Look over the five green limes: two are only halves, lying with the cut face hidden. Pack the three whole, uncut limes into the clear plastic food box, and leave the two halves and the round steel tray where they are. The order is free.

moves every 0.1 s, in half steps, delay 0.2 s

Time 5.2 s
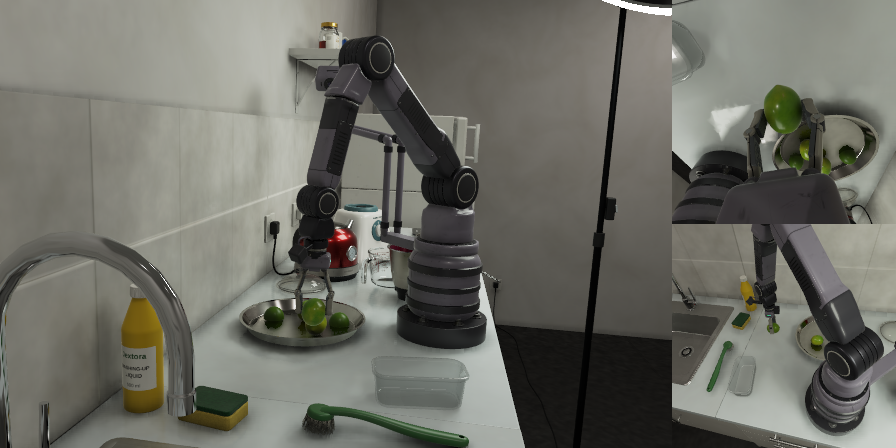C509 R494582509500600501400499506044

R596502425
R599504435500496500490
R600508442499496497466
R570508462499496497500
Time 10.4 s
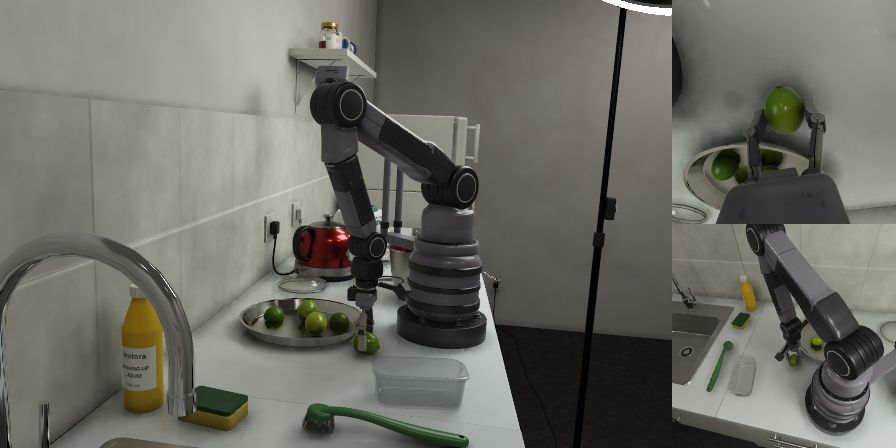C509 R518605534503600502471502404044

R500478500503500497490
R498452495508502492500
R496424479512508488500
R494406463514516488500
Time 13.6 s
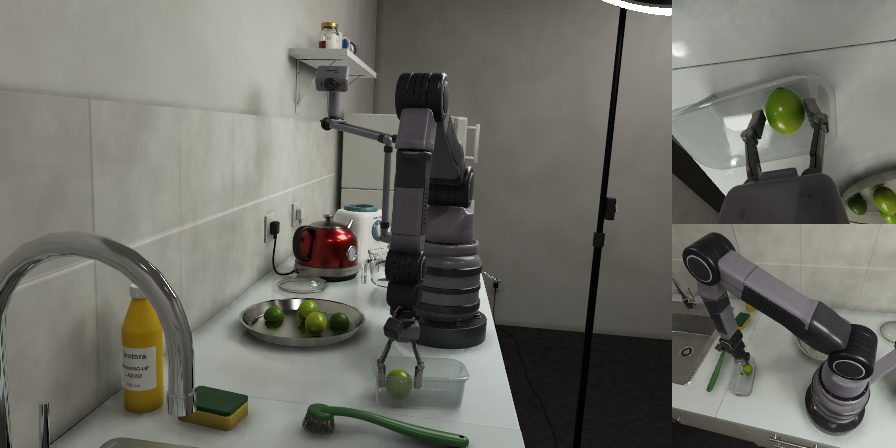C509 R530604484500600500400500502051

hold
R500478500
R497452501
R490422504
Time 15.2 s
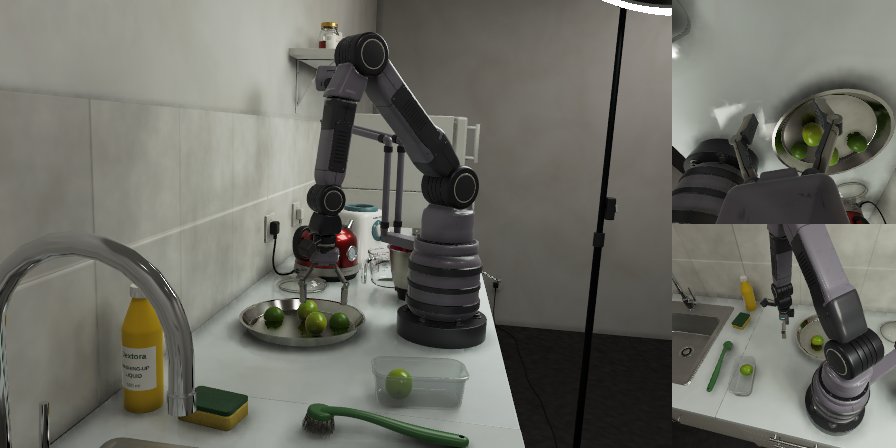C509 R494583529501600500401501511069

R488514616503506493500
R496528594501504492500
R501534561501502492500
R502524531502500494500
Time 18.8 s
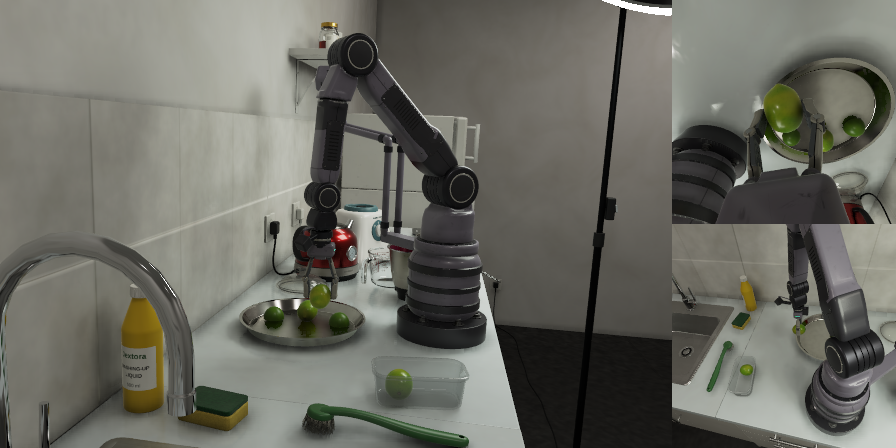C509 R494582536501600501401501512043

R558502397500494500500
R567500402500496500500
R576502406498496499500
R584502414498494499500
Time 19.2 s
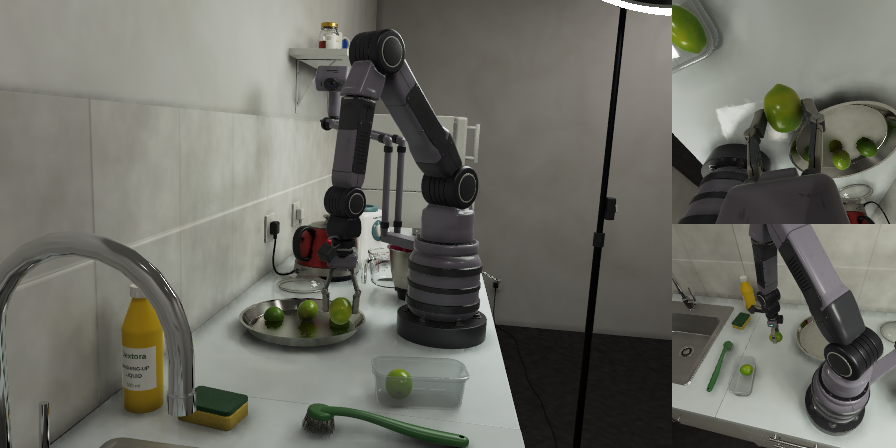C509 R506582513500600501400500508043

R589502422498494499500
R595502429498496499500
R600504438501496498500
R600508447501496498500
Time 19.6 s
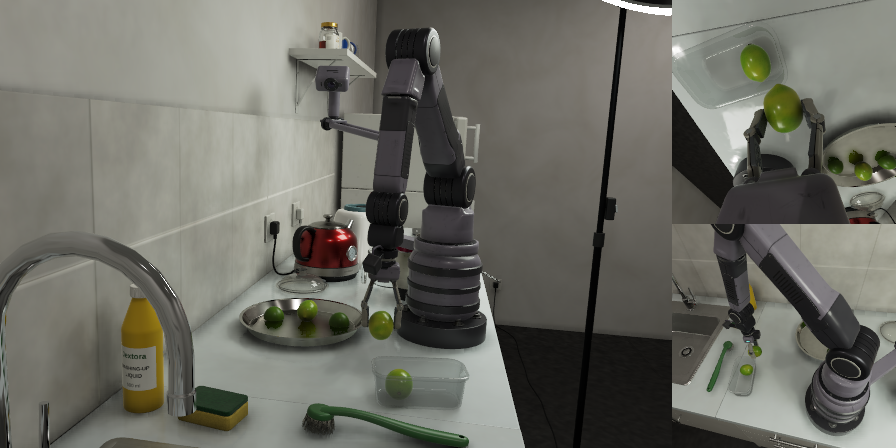C509 R525582495500600500400500504043

R585516462
R563518474
R531512487
R510506496
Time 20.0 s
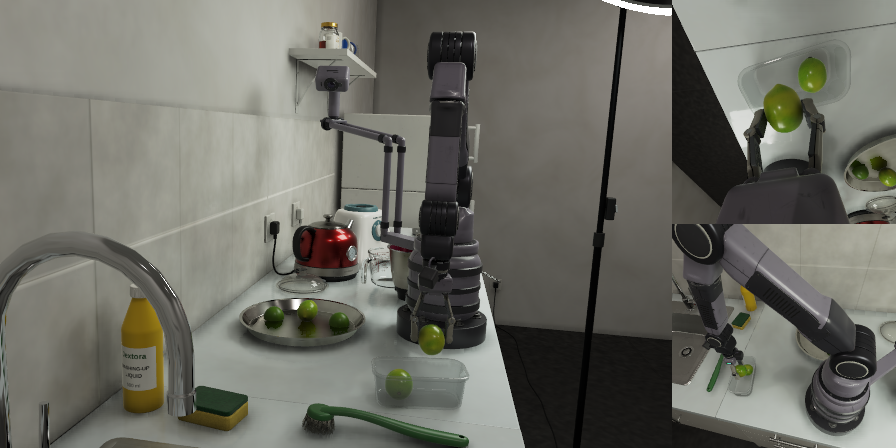C509 R544584485500600500400500502043

hold
hold
R497524501500496500500
R498550504500494500500
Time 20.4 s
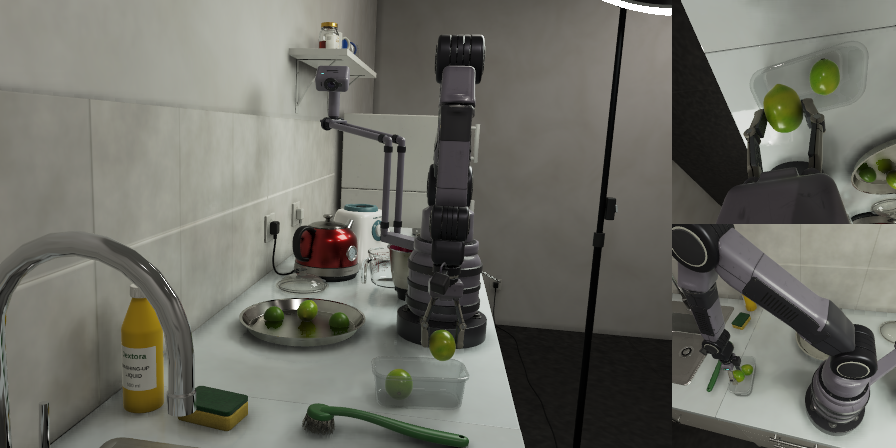C509 R547586484500600500400500502043

R498566504500496500500
R499570502
R500556500502500501500
R500534500504500500500
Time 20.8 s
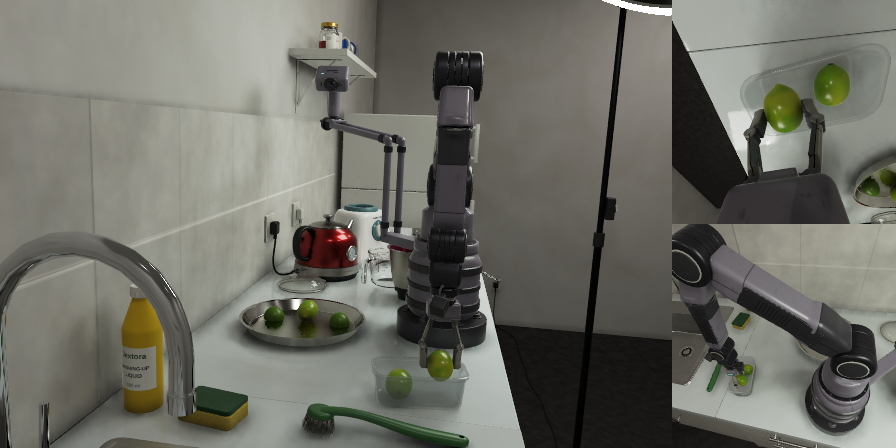C509 R547597484500600500400500499043

R500518500
R500510500500500500510
R500504500500500500508
hold
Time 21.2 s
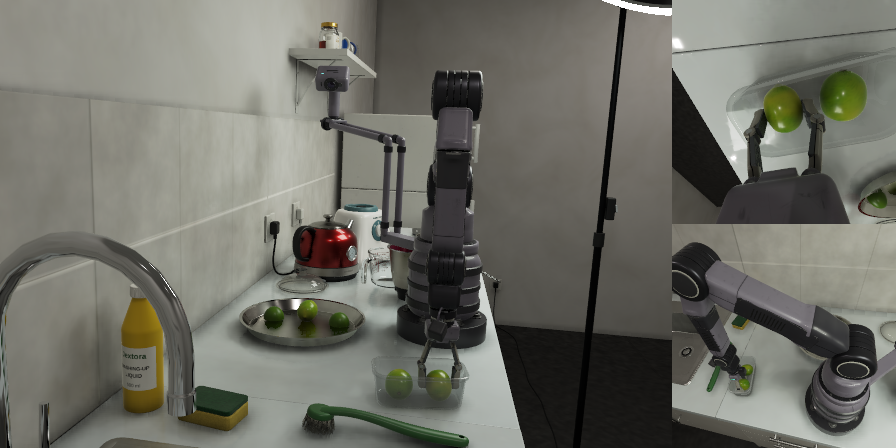C509 R547604484500600502400500499043

hold
R500500500500500500507
R496502500
R491504501500500500512
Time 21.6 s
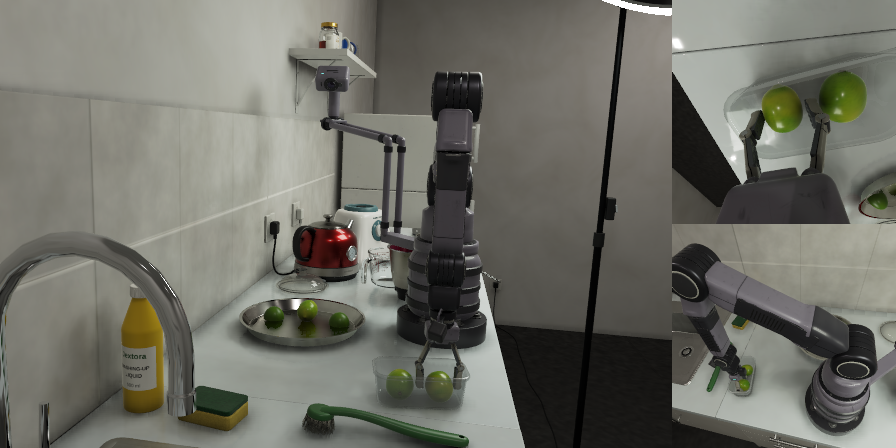C509 R547604484500600502400500499052

R489504500
R492504499500500500509
R494504500
hold
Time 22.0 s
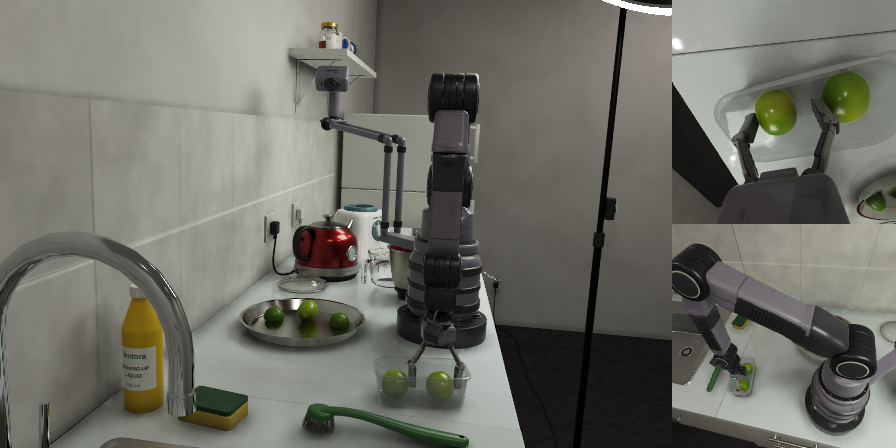C509 R545605484500600502400500499066

hold
hold
R500478500497500501500
R497454501496500500500
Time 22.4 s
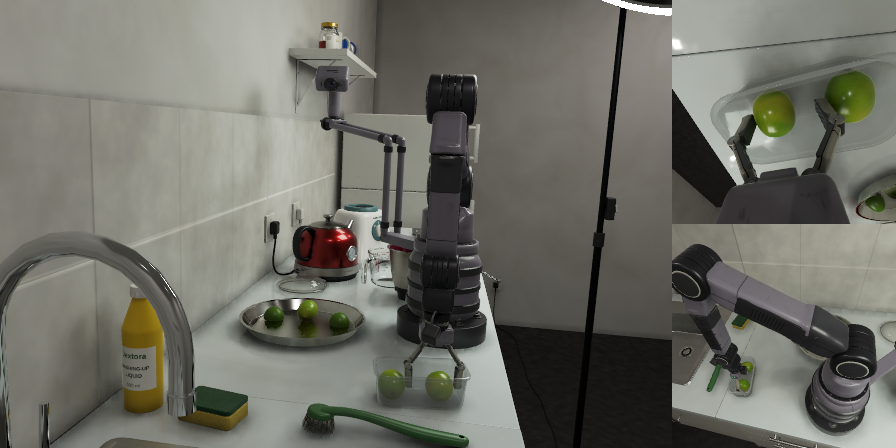C509 R545605484500600502400500499072

R491426501
R478408506500500500497
R444426520500502500500
R409456536500504500500
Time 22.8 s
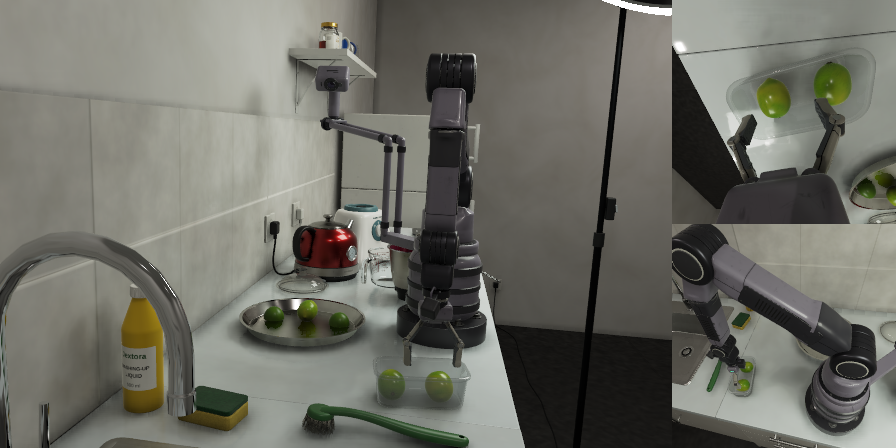C509 R543593485500600500400500499072

R395478549500504500500
R395490558500506500500
R401498565500506500500
R405500573499506502500
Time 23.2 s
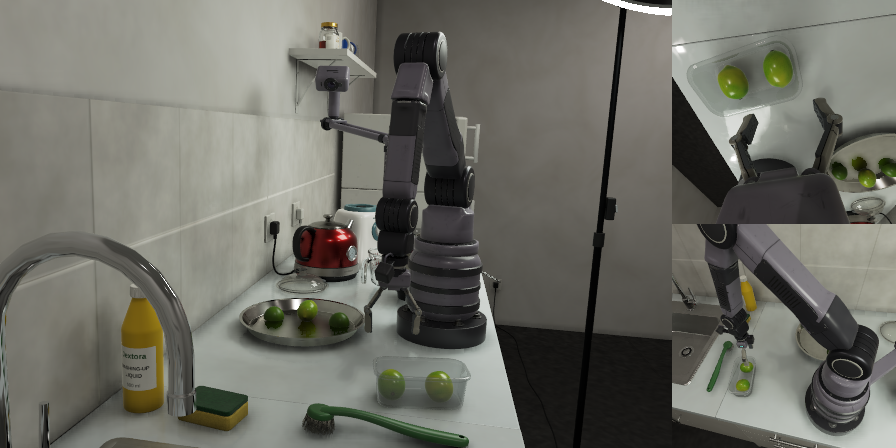C509 R524584493501600500400501502069

R410502580501508503500
R415502588502508501500
R426500595500508500500
R432500600500508500500
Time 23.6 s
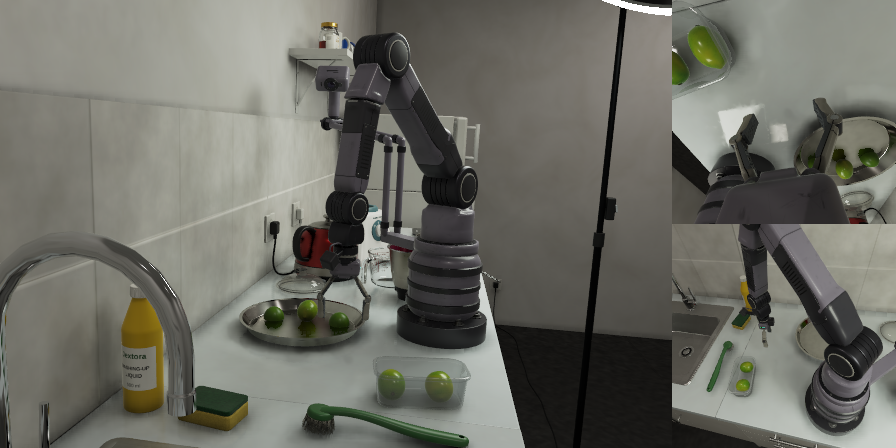C509 R503584510500600500400500508069

R441500605501508503500
R450502609501508503500
R457502612502506501500
R467500616502506501500
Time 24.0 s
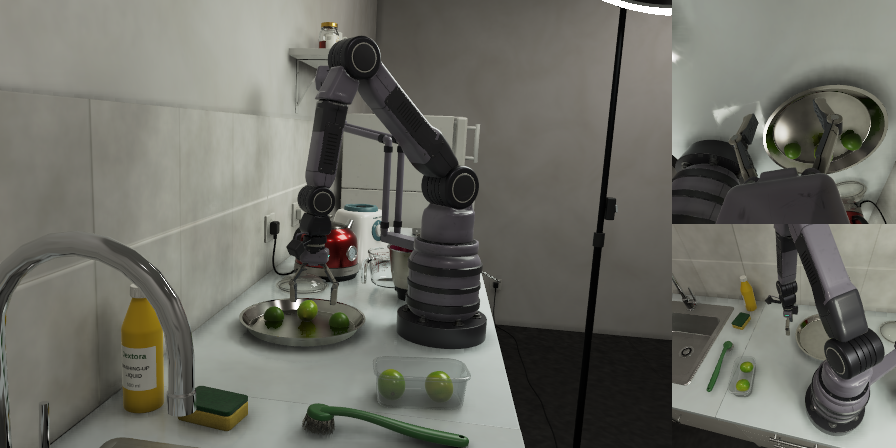C509 R489584532500600500401500514069

R478500619500506500500
R487502618500506500500
R496506618502506501500
R504510614501506498500
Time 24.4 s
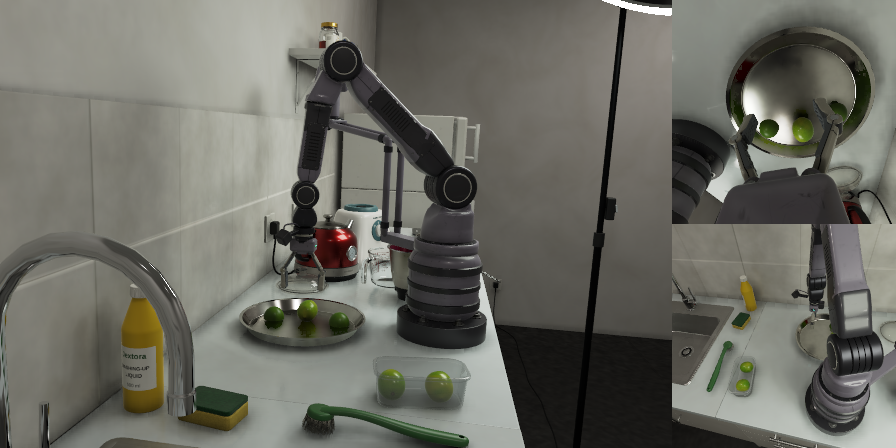C509 R483584558500600499402500518069

R509518593
R510524565500502496500
R508518534
R502506510
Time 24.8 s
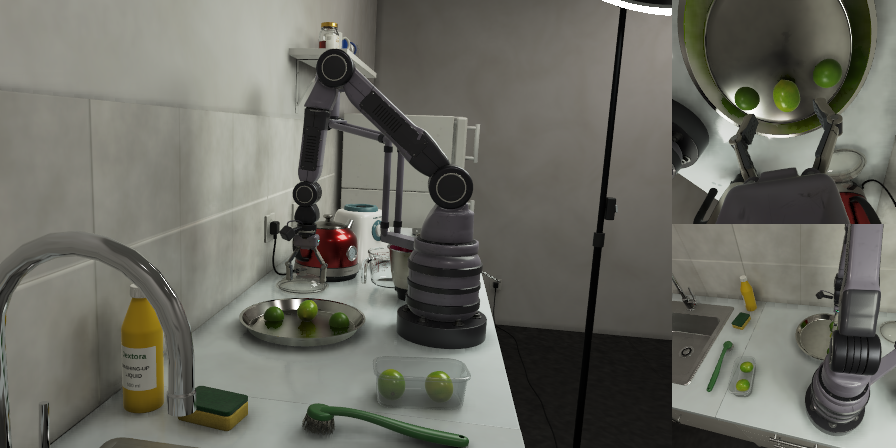C509 R484587580502600499402502522069

hold
hold
R501522498502500501500
R501544498501498503500
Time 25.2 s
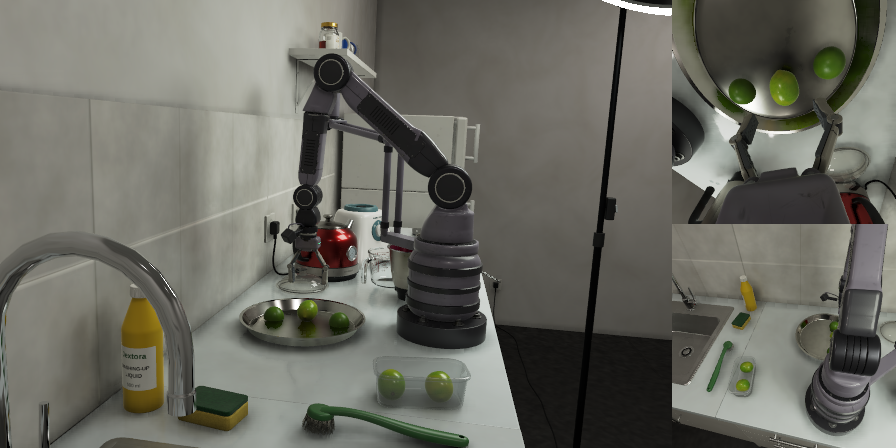C509 R484588583503600499403503522069

R501556498
R502558501501500503500
R502544501501500503500
R500526500501500503489
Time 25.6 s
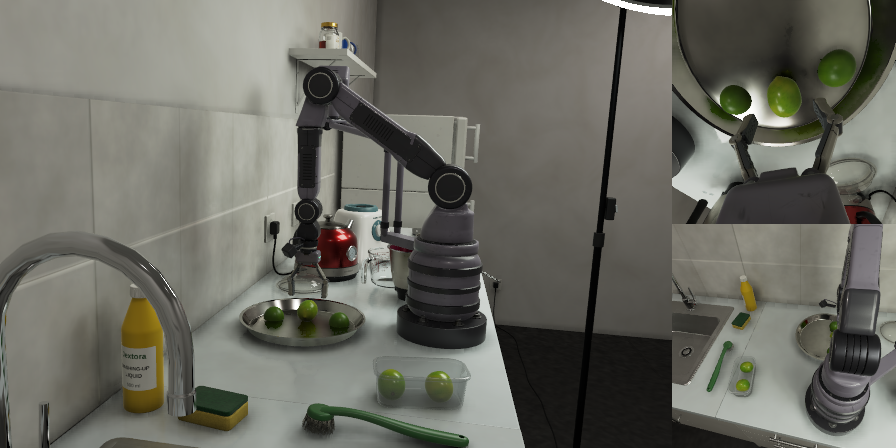C509 R484598583501600500402502521069

R498514499
R500508500
R500504500
hold
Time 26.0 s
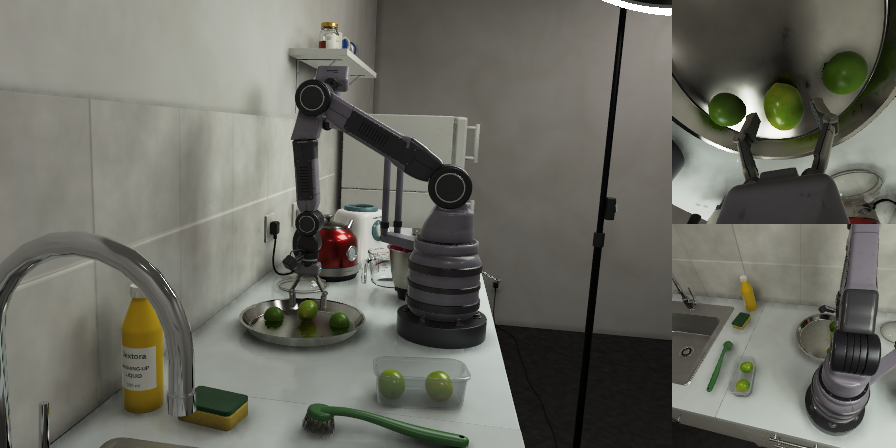C509 R484603583500600500402500521059

R500500500500500500476
hold
hold
hold
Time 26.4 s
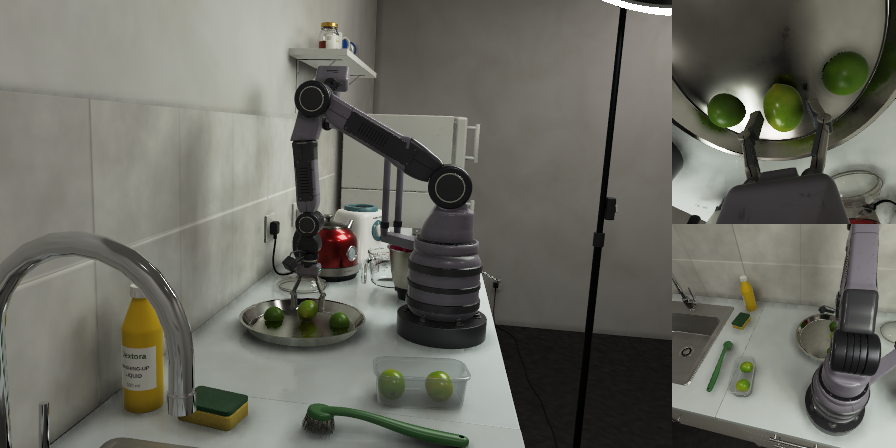C509 R484604583500600500402500521051

hold
hold
hold
hold
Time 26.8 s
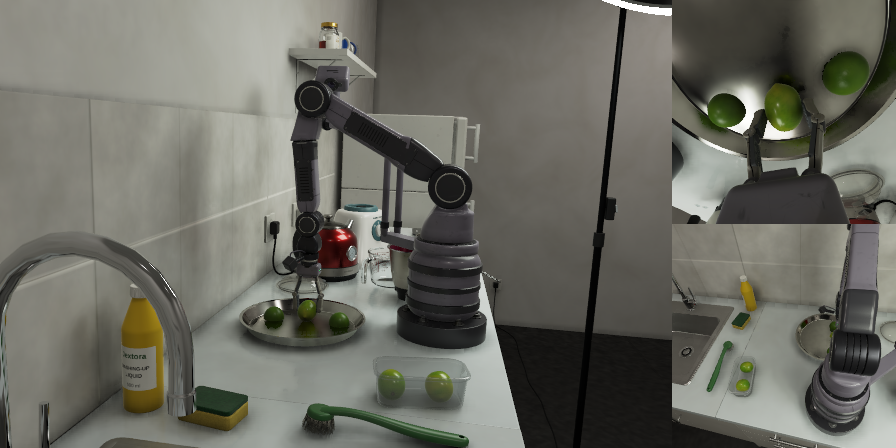C509 R484604583500600500402500521044

R500478500
R497450497499500497500
R492420482
R490402461500498500500
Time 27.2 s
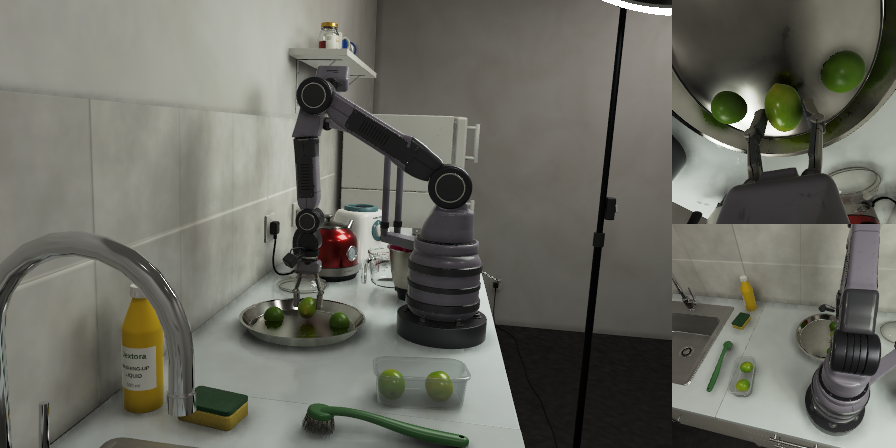C509 R484600583500600500402500521043

R489416428
R488442400500496500500
R495470383499494502500
R504490376499494502500
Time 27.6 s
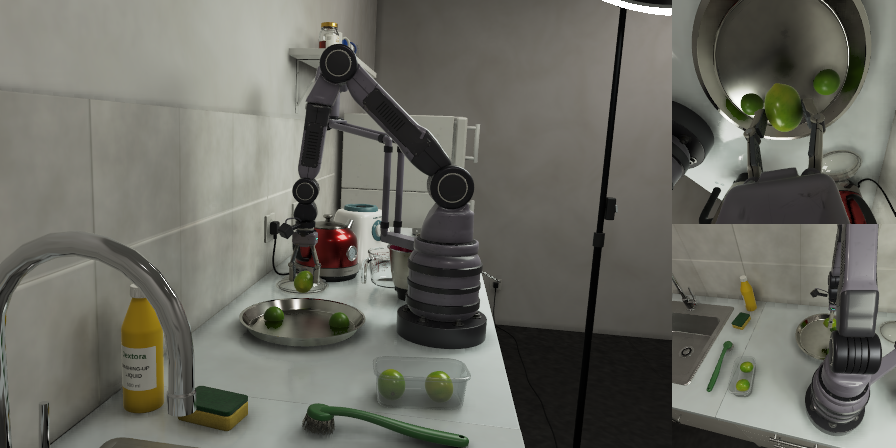C509 R482582570501600500402500520043

R516500374498492499500
R526502376498492499500
R536502377498492499500
R545502382498492499500
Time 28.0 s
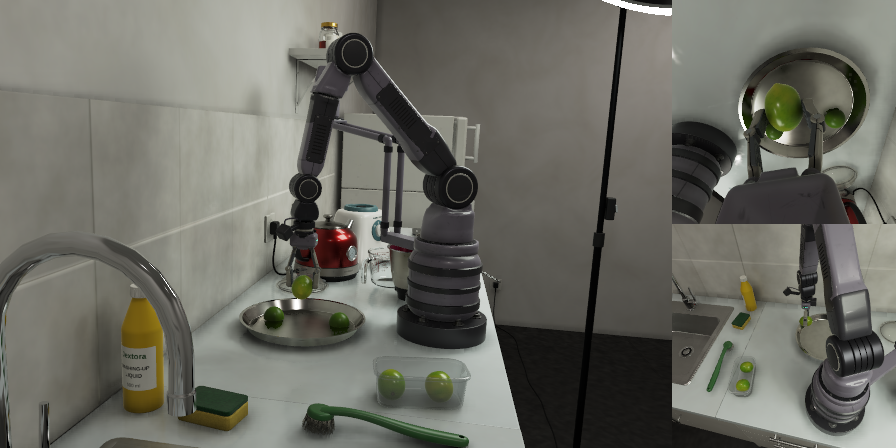C509 R484580544500600500401500515043

R556502387500492500500
R564502393500492500500
R574502396498492499500
R582502402498492499500
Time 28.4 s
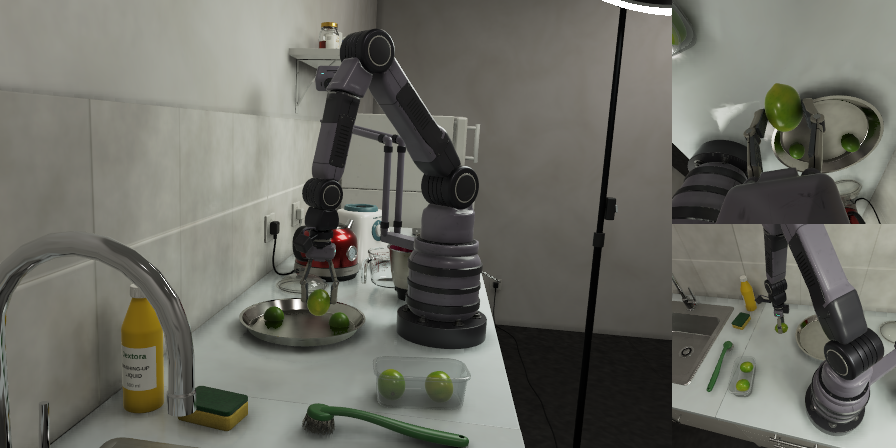C509 R495580518500600501400500508043

R590502410498492499500
R595502418498494499500
R600504427500494500500
R602508437501494498500
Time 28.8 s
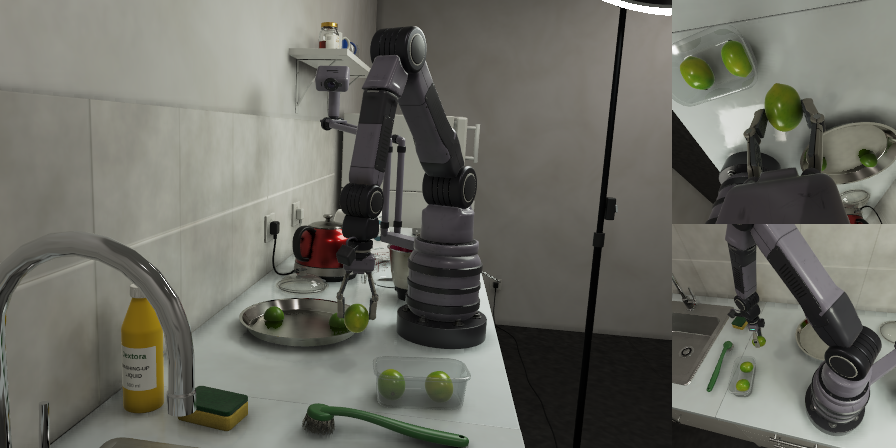C509 R514580498500600500400500503043

R587514452
R565518469498498499500
R537514485
hold
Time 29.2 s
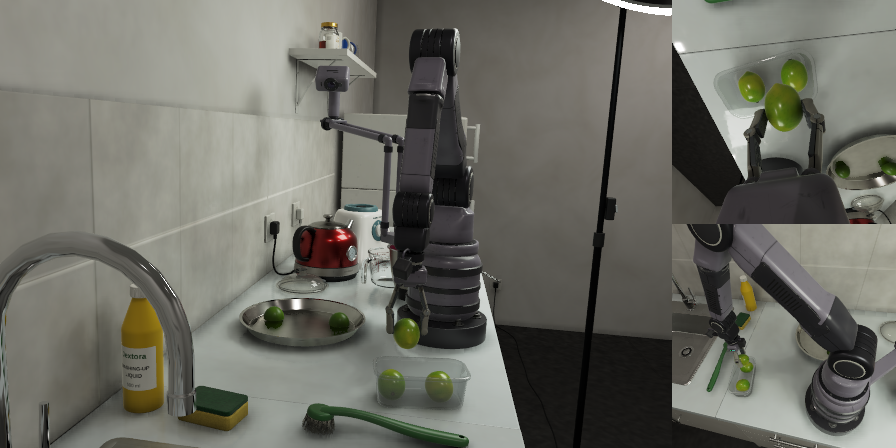C509 R534582485500600500400500499043

hold
R500500500
R500506500
R500532500
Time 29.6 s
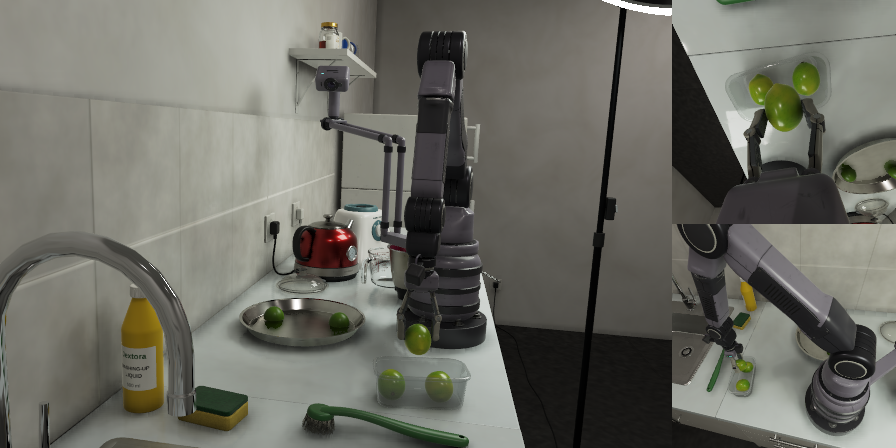C509 R537583484500600500400500499043

R500558500
R502562501
R500550500
R500530500
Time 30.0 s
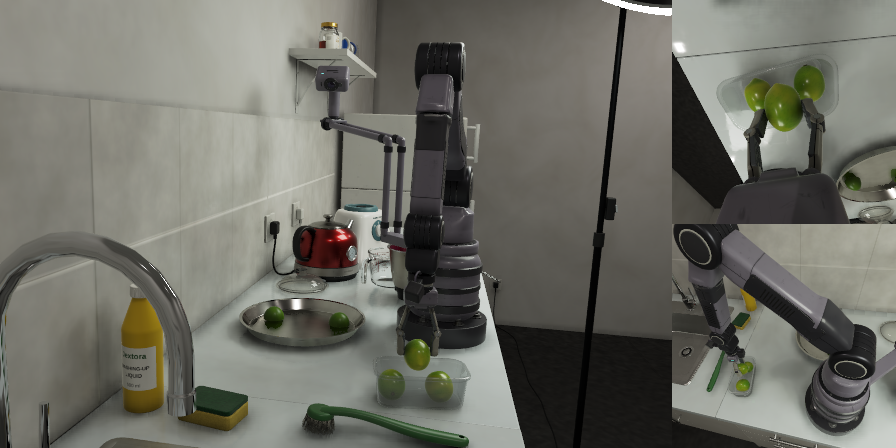C509 R537591484500600500400500499043

R499516502500500500511
R500506500
R500502500
hold
